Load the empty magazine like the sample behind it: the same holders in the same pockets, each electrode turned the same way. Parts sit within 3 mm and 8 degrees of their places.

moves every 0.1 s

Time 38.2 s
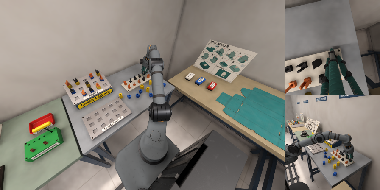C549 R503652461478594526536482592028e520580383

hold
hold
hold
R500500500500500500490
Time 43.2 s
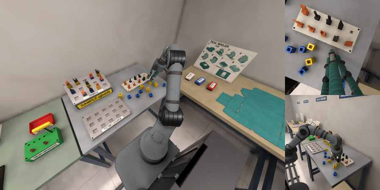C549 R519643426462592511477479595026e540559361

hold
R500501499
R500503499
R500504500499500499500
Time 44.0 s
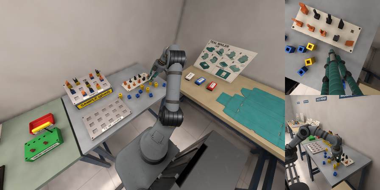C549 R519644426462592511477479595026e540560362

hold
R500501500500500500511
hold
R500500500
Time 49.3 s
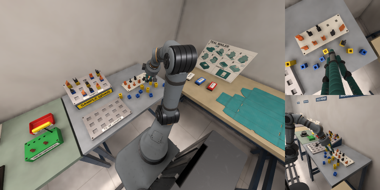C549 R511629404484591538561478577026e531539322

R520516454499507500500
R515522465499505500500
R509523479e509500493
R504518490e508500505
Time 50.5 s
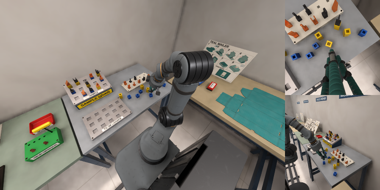C549 R518641388487591539568479571026e535538312

R499514501e503501511
R500511500e502501509
R500508499e502501507
R500506500e502501505
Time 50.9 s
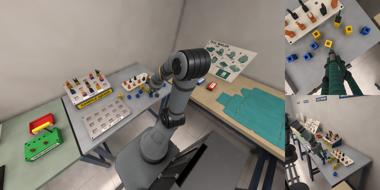C549 R518646388488591539569479570026e536539316

R500505500e502501505
R500505500e501501504
R500505500e501502504
R500505500
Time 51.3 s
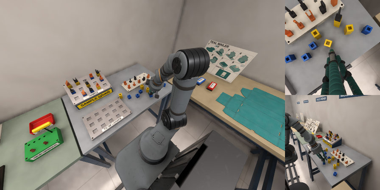C549 R518649388488591539569479570026e536539318

R500503500
hold
hold
R500502500499501500511
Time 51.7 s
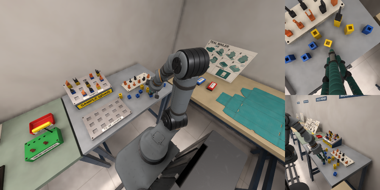C549 R518649388488591539569479570026e536539319

hold
R500502500500500500500
R500500500
hold
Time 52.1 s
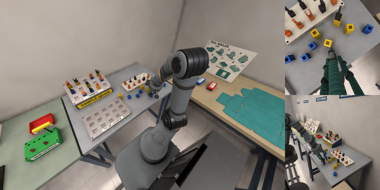C549 R518649388488591539569479570037e536539319

hold
R500495500
R500487500
R499477502
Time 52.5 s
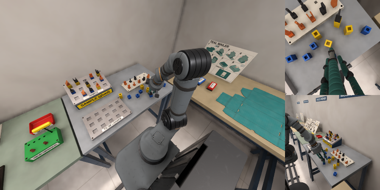C549 R518645388488591539569479569037e537539317

R498470505499499500500e507499486
R495469515498497499500
R492473528496495497500
R487481541495492496500
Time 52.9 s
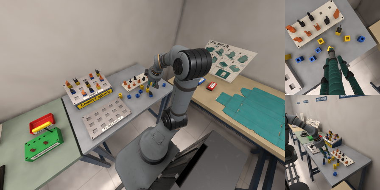C549 R515633397488593535564481574037e537539317

R484489548494490495500
R484495550493488495500
R485500550493488495500
R485504550493488496500
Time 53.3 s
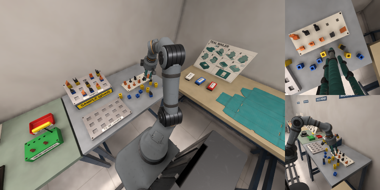C549 R509631418490597521549487586037e528546342

R484508550493488496500
R486514546495490497500
R488521539497493498500
R492523526499495499500
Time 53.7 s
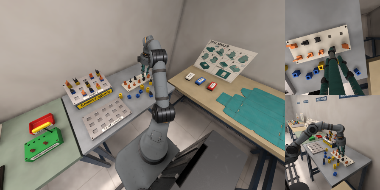C549 R503637435491599511537494593037e518561367

R496521514500497499500
R499514506
hold
R500501501
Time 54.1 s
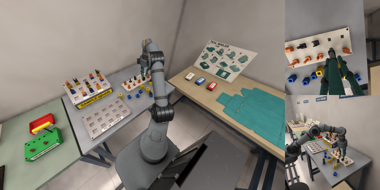C549 R503642438491599511535493593037e517565372

hold
hold
hold
R499508501
R499515502500499500500
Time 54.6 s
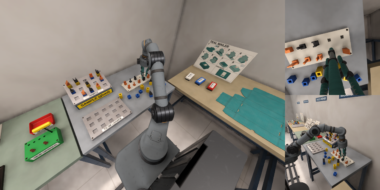C549 R502643438491599511535493593037e517566372

R498520503
R498521502
R498517501
R499510501
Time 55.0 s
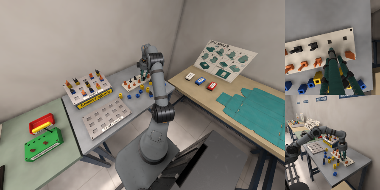C549 R502652439491599511534493594037e516569374

R500505501
hold
hold
R500500500500500500482
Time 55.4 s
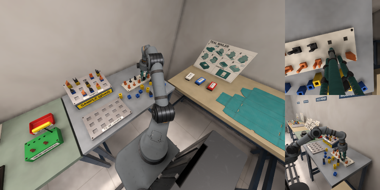C549 R502653439491599511534493594037e516569374

hold
hold
hold
hold
